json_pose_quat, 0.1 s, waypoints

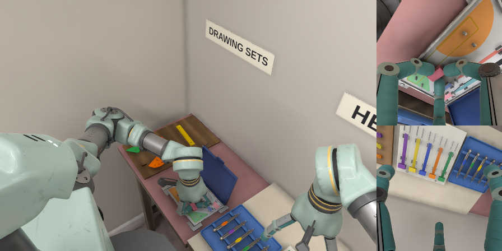R 482 9 895, 0 0 -100, 0 100 0, 142, tips 0 -82 147, 71 41 147, -71 41 147. L 355 308 682, 7 1 -100, 9 100 2, 18, tips 0 16 132, 15 -8 132, -15 -9 132. Base. Camera 139 -168 1505, 29 68 -67, 91 -41 -2
{"right": {"position": [0.482, 0.009, 0.895], "rotation": [0.001, 0.000, -1.000, 0.001], "gripper": 0.142, "thumb": [0.000, -0.082, 0.147], "index": [0.071, 0.041, 0.147], "middle": [-0.071, 0.041, 0.147]}, "left": {"position": [0.355, 0.308, 0.682], "rotation": [0.035, 0.044, 0.998, 0.008], "gripper": 0.018, "thumb": [0.000, 0.016, 0.132], "index": [0.015, -0.008, 0.132], "middle": [-0.015, -0.009, 0.132]}, "base": [0.000, 0.000, 0.000]}

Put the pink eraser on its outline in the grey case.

{"left": {"rotation": [0.029, 0.084, 0.996, 0.007], "gripper": 0.030, "thumb": [0.000, 0.023, 0.132], "index": [0.021, -0.011, 0.132], "middle": [-0.021, -0.012, 0.132]}, "base": [0.000, 0.001, 0.000]}
